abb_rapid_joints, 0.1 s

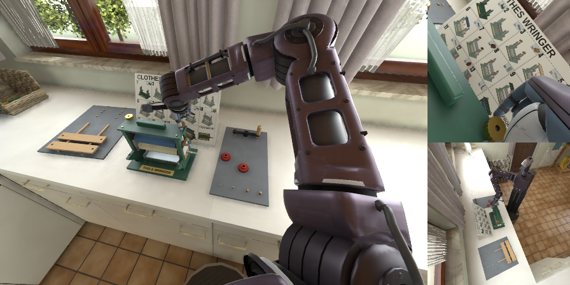R joints 122 32 -127 103 73 -63 93, 561 -136 208, -1 0 -100, 95 -31 -1, 18, tips 12 17 104, 13 60 105, 6 36 55, -8 34 50, -18 33 45. Torso joints 773. Base. Head -28 46. Camera 121 -40 561, 61 -32 -72, -47 -88 0
MoveAbsJ [121.6,32.3,-127.5,103.1,73.1,-63.4,92.6], vmax, fine, tool0;
g_MoveTo 18.5;
Set_thumb [11.8,17.0,103.9];
Set_index [13.4,59.7,105.4];
Set_middle [5.8,36.4,54.7];
Set_ring [-8.1,33.7,49.9];
Set_little [-18.3,32.9,44.8];
Set_torso [772.5];
Set_base [0.0,0.0,0.0];
Set_head [-27.9,46.0];

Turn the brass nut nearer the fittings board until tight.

MoveAbsJ [119.2,40.5,-123.9,103.6,74.9,-50.6,63.0], vmax, fine, tool0;
g_MoveTo 19.0;
Set_thumb [11.5,16.6,103.9];
Set_index [13.4,61.3,105.3];
Set_middle [5.8,36.4,59.7];
Set_ring [-8.1,33.7,52.9];
Set_little [-17.3,32.9,45.8];
Set_base [0.1,0.0,0.0];
